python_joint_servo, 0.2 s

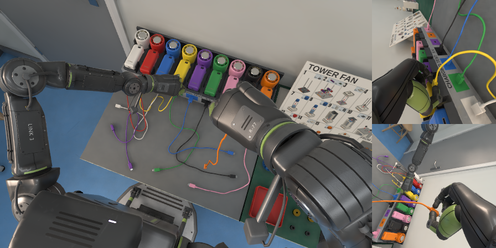R joints 147 45 -76 87 123 -93 -26, 344 -171 545, 52 -10 -85, 21 98 1, 1, tips 19 35 107, 19 58 108, 7 45 63, -10 43 56, -22 42 51. L joints 120 25 -143 101 151 7 -89, 579 56 97, 71 -3 -71, 2 100 -2, 1, tips 21 -37 106, 18 -60 108, 7 -45 63, -10 -43 56, -22 -42 51. Torso joints 332. Base. Camera 167 -133 951, 30 10 -95, 35 -94 1
right.servo_j([2.560, 0.787, -1.329, 1.520, 2.142, -1.626, -0.448])
right.gripper.move(0.001)
right.move_thumb(0.019, 0.035, 0.107)
right.move_index(0.019, 0.058, 0.108)
right.move_middle(0.007, 0.045, 0.063)
right.move_ring(-0.010, 0.043, 0.056)
right.move_little(-0.022, 0.042, 0.051)
left.servo_j([2.101, 0.430, -2.496, 1.761, 2.629, 0.125, -1.556])
left.gripper.move(0.001)
left.move_thumb(0.021, -0.037, 0.106)
left.move_index(0.018, -0.060, 0.108)
left.move_middle(0.007, -0.045, 0.063)
left.move_ring(-0.010, -0.043, 0.056)
left.move_little(-0.022, -0.042, 0.051)
torso.move(0.332)
base.move(0.000, 0.000, 0.000)

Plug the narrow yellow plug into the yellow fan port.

right.move_thumb(0.016, 0.045, 0.102)
right.move_index(0.021, 0.045, 0.098)
right.move_middle(0.007, 0.044, 0.063)
right.move_little(-0.021, 0.041, 0.052)
left.servo_j([2.109, 0.428, -2.503, 1.774, 2.631, 0.137, -1.553])
left.gripper.move(0.000)
left.move_thumb(0.020, -0.057, 0.092)
left.move_index(0.023, -0.037, 0.092)
